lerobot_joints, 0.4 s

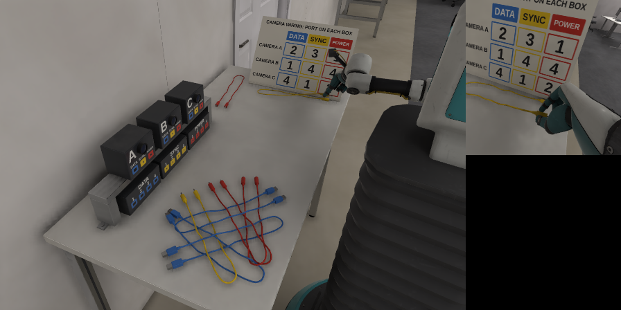R joints -12 39 101 0 -65 110, 425 -504 69, 46 11 -88, 12 -99 -6, 1, tips 15 36 124, 16 58 125, 7 45 63, -10 43 56, -22 42 51. Torso joints 452. Base. Camera 91 752 722, 41 -67 -62, -85 -53 1
{"j1.pos": -11.8, "j2.pos": 39.0, "j3.pos": 101.0, "j4.pos": -0.3, "j5.pos": -64.9, "j6.pos": 110.5, "grip.pos": 1, "thumb_x.pos": 15.5, "thumb_y.pos": 35.8, "thumb_z.pos": 124.4, "index_x.pos": 15.9, "index_y.pos": 57.8, "index_z.pos": 125.2, "middle_x.pos": 6.6, "middle_y.pos": 45.1, "middle_z.pos": 62.7, "ring_x.pos": -10.1, "ring_y.pos": 43.3, "ring_z.pos": 55.7, "little_x.pos": -22.0, "little_y.pos": 41.9, "little_z.pos": 50.9, "t1.pos": 452.0, "forward.pos": 0.0, "left.pos": 0.0, "turn_left.pos": 0.0}

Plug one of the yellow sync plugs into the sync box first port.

{"j1.pos": -9.4, "j2.pos": 46.0, "j3.pos": 104.4, "j4.pos": 16.5, "j5.pos": -79.3, "j6.pos": 119.4, "grip.pos": 0, "thumb_x.pos": 17.5, "thumb_y.pos": 53.0, "thumb_z.pos": 117.8, "index_x.pos": 18.9, "index_y.pos": 41.7, "index_z.pos": 118.7, "middle_x.pos": 6.6, "middle_y.pos": 45.0, "middle_z.pos": 62.6, "ring_x.pos": -10.3, "ring_y.pos": 43.5, "ring_z.pos": 55.4, "little_x.pos": -21.3, "little_y.pos": 41.0, "little_z.pos": 51.6, "t1.pos": 451.9, "forward.pos": 0.0, "left.pos": 0.2, "turn_left.pos": 0.0}
